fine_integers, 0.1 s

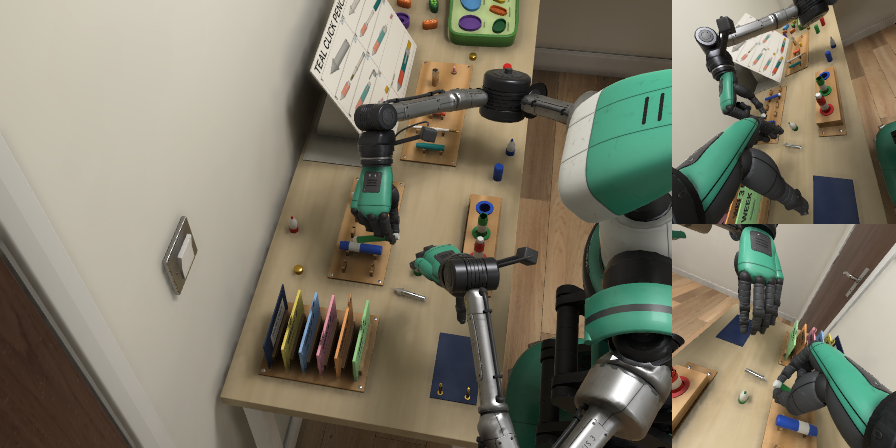R 506 -34 115, -26 11 -96, 13 99 8, 3, tips 15 33 124, 16 57 126, 7 45 64, -10 42 57, -22 41 52. L 389 86 136, 0 0 -100, -49 87 0, 96, tips 15 12 123, 21 -106 124, 4 -106 125, -13 -107 122, -28 -104 102. Base. Camera 352 859 1298, 18 -60 -78, -98 -21 -6
50582,-3408,11481,-1667,-28654,-1392,267,1487,3328,12410,1587,5683,12590,675,4505,6388,-1043,4213,5688,-2167,4085,5208,38876,8559,13644,7996,-30336,0,9600,1508,1204,12307,2107,-10567,12423,401,-10620,12530,-1250,-10690,12154,-2810,-10439,10220,0,0,0

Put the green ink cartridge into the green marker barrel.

48872,-4386,13440,-2084,-26957,-1935,0,1534,3985,12208,1699,4922,12356,673,4509,6382,-1063,4241,5660,-2093,4015,5228,38881,8561,13661,7997,-30339,-1,9600,1508,1204,12307,2107,-10567,12423,401,-10620,12530,-1250,-10690,12154,-2810,-10439,10220,0,1,1
